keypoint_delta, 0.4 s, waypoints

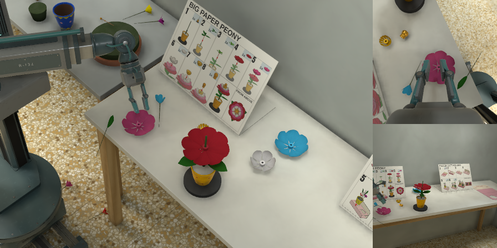R -108 1608 1338, 24 80 -55, -92 0 -40, 23. Base. Camera 1710, 2 79 62, 100 -3 0

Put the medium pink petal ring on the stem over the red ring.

R481528521496501501496501503 B500500500
